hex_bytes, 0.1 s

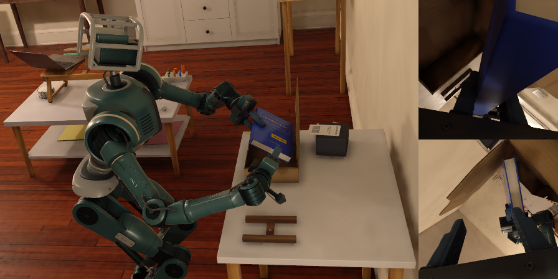R 94 895 1393, 36 8 93, -52 85 12, 62. L 73 920 1641, 55 42 -72, 53 -85 -10, 26. Base. Camera 1068, -6 50 86, 99 12 0

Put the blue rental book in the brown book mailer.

8008008008008008006F37FA8057F8800800800E34800800800
